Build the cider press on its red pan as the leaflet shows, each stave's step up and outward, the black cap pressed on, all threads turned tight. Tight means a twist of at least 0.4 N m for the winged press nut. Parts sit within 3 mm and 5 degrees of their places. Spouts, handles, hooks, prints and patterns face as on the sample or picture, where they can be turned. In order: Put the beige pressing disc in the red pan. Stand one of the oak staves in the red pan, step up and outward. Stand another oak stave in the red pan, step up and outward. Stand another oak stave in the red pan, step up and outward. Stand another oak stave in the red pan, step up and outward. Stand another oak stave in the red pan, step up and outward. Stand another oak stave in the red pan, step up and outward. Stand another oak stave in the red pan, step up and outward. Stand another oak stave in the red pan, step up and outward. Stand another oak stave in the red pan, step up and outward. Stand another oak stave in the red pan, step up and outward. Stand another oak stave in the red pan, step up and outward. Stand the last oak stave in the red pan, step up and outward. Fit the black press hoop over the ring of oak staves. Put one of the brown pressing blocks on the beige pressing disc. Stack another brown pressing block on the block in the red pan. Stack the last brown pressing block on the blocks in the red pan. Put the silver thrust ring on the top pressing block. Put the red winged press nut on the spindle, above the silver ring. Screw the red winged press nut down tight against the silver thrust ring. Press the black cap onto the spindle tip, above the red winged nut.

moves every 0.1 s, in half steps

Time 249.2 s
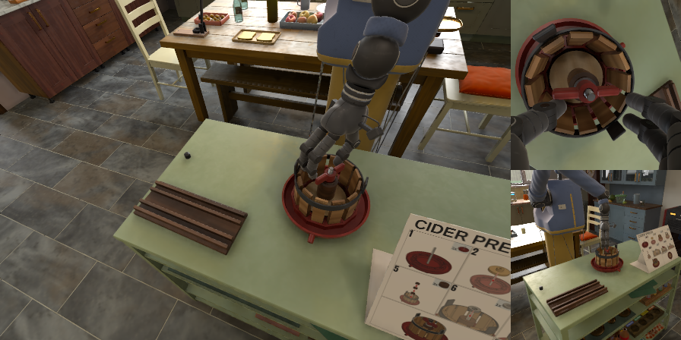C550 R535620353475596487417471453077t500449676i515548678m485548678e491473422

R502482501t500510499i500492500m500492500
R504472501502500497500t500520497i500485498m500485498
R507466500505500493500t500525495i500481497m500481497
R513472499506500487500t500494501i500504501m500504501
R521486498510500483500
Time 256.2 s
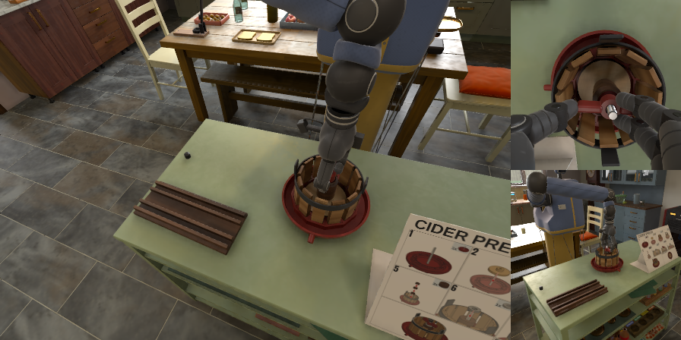C550 R537623345500600501549499587047t500466675i515535678m485535678e465511421

R502498501t500528490i500476493m500476493e502492501
R502496501t500513497i500489498m500489498e506482502
Rt500499500i500501500m500500501
Rt500499500i500502500m500502500
Rt500498500i500503500m500503500
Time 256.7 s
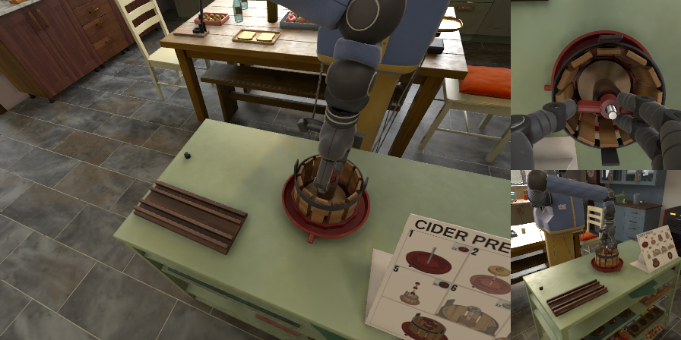C550 R537623345500600501549499587052t500463676i515537678m485537678e465508421

Rt500497500i500503500m500503500
R504498501t500495500i500504500m500504500
Ri500505500m500504500
Rt500497501i500505500m500504500
R505490503t500500501i500503500m500502500e506490499
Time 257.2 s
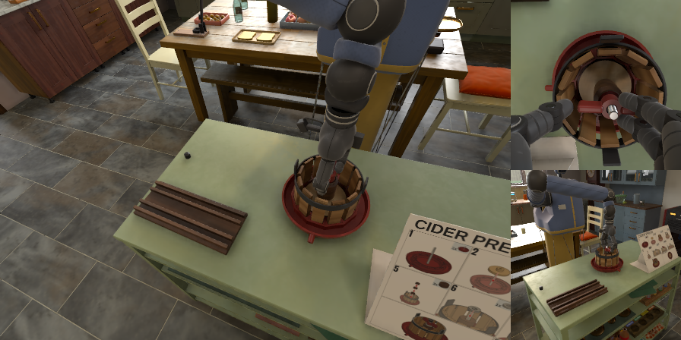C550 R536623345499600501549500587059t500458676i515539678m485540678e465508421

R505472503m500501500e511462505
R501454506e517434514
R491438509500502500500m500499500e515418528
R469442520500506500500i500499500e491440540
R439464535500512500500i500498500e457476553
